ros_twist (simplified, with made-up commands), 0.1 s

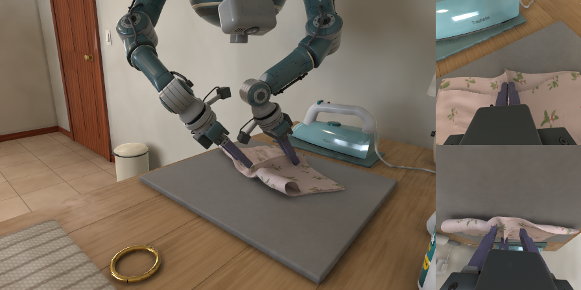R 272 3 53, -27 65 -71, -92 -39 -1, 46. L 216 152 29, -21 55 -81, 93 36 0, 2. Camera 922 -82 318, -94 4 -33, 3 100 2

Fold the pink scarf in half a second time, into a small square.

right_twist: {linear: {x: 0.005, y: 0.048, z: -0.026}, angular: {x: 0.01, y: -0.05, z: 0.23}}
right_gripper: {position: 0.046}
left_twist: {linear: {x: 0.000, y: 0.000, z: 0.000}, angular: {x: 0.00, y: 0.00, z: 0.00}}
left_gripper: {position: 0.002}
